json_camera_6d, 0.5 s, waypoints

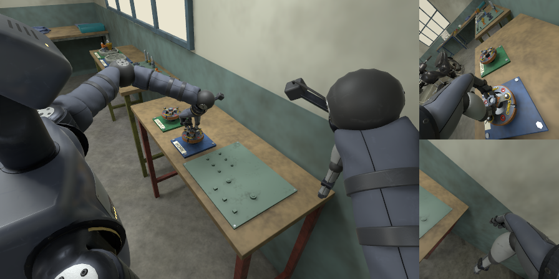R 249 73 432, 0 80 59, 83 -33 45, 96, tips 15 -12 123, 21 106 124, 4 106 125, -13 107 122, -28 104 102. L -79 -50 1057, -2 79 61, 68 46 -57, 18, tips 15 -29 124, 24 -63 126, 6 -63 125, -10 -41 61, -21 -40 55. Base. Camera 672, 0 -80 -60
{"right": {"position": [0.249, 0.073, 0.432], "rotation": [-0.560, -0.492, 0.667, 0.829, -0.332, 0.451], "gripper": 0.096, "thumb": [0.015, -0.012, 0.123], "index": [0.021, 0.106, 0.124], "middle": [0.004, 0.106, 0.125], "ring": [-0.013, 0.107, 0.122], "little": [-0.028, 0.104, 0.102]}, "left": {"position": [-0.079, -0.050, 1.057], "rotation": [0.737, -0.403, 0.543, 0.676, 0.462, -0.574], "gripper": 0.018, "thumb": [0.015, -0.029, 0.124], "index": [0.024, -0.063, 0.126], "middle": [0.006, -0.063, 0.125], "ring": [-0.010, -0.041, 0.061], "little": [-0.021, -0.040, 0.055]}, "base": [0.000, 0.000, 0.000]}

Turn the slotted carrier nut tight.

{"right": {"position": [0.249, 0.073, 0.432], "rotation": [-0.560, -0.491, 0.667, 0.829, -0.332, 0.451], "gripper": 0.096, "thumb": [0.015, -0.012, 0.123], "index": [0.021, 0.106, 0.124], "middle": [0.004, 0.106, 0.125], "ring": [-0.013, 0.107, 0.122], "little": [-0.028, 0.104, 0.102]}, "left": {"position": [-0.079, -0.050, 1.057], "rotation": [0.927, 0.222, -0.303, -0.375, 0.572, -0.729], "gripper": 0.004, "thumb": [0.017, -0.048, 0.119], "index": [0.022, -0.052, 0.123], "middle": [0.006, -0.055, 0.122], "ring": [-0.010, -0.041, 0.057], "little": [-0.021, -0.040, 0.052]}, "base": [0.000, 0.000, 0.000]}
